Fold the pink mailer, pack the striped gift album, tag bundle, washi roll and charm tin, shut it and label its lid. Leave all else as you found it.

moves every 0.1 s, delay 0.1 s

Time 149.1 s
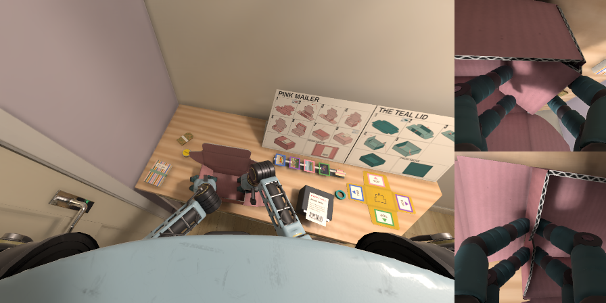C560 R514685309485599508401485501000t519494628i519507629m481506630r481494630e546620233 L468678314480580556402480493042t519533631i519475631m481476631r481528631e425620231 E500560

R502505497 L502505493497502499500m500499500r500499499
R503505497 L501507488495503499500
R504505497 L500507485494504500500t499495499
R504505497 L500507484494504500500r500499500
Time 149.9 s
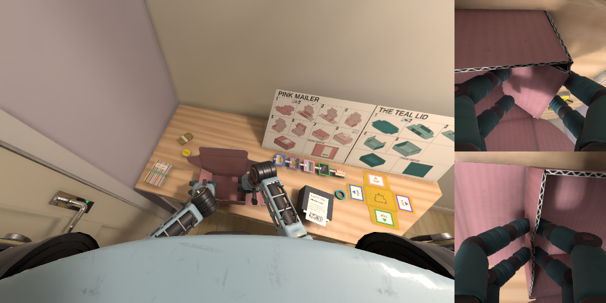C560 R515685309485599508401484501000t519494628i519508629m481507631r481494630e547620233 L467681309483585551402481499042t518530631i519472631m481474630r481529631e422619229 E500560

hold
hold
hold
L498499501500504501500
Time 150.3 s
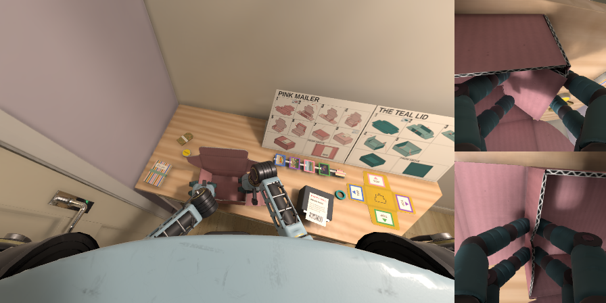C560 R515685309485599508401484500000t519494628i519508629m481507631r481494630e547620233 L467681308483585550402481500041t519529631i519472631m481474630r481529631e422619229 E500560

L495497505500508502500t500499500r500499500
L494495509500509507500t500501500i500499500m500499500r500501500
L495494511500509510500t500504500i500497500m500497500r500503500
L499495512501511512500t500506500i500495500m500495500r500505500
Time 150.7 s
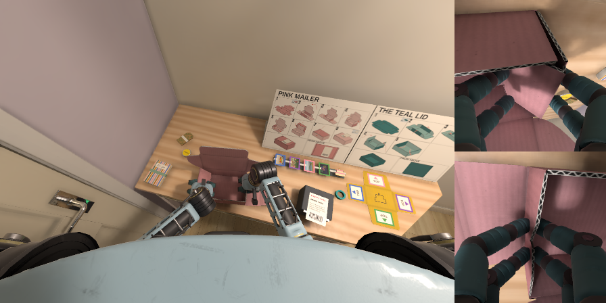C560 R515685309485598508401484500000t519494628i519508629m481507631r481494630e547620233 L466680310484584551403477506043t519529631i519470631m481474630r481530631e420619230 E500560

L502496512502514511500t500506500i500494500m500491500r500506500
L503497510501517508500i500494500
L503498508501518505500i500495500
L502499505500514502500t500501500
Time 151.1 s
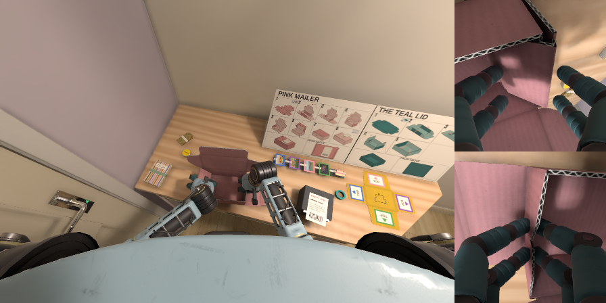C560 R515685309484598508401484501000t519494628i519508629m481507631r481494630e547620233 L466679313482582555408467520055t519535631i519464631m481466631r481535631e419619234 E500560

L501500503
hold
Lm500499501
Li500501500
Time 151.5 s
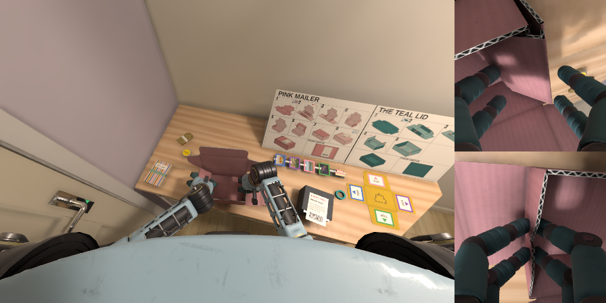C560 R515685309485598508401484501000t519494628i519508629m481507631r481494630e547620233 L466679314487582556411466529058t519536631i519462631m481465631r481535631e416618235 E500560

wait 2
L500502500499501497500i500502500
L499504500498502494500
L501503499497505491500i500502500
L503502498497507490500
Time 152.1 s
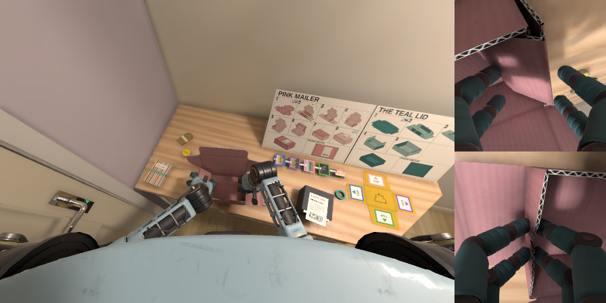C560 R515685309484598508401484501000t519494628i519508629m481507631r481494630e547620233 L466680314491583556410469530057t519536631i519463631m481464631r481536631e415618235 E500560

L505501497497508490500
L506501497496507491500
L506503497497506492500
L506506498497505494500
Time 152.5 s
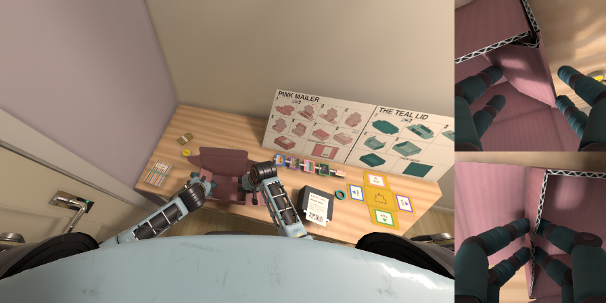C560 R515685309485599508401484501000t519494628i519508629m481507631r481494630e547620233 L468680314503585553410480538055t519536631i519464631m481464631r481538631e411616235 E500560

L506508498
L506510499r500495500
L505509499i500499501r500493500
L504508500r500490501
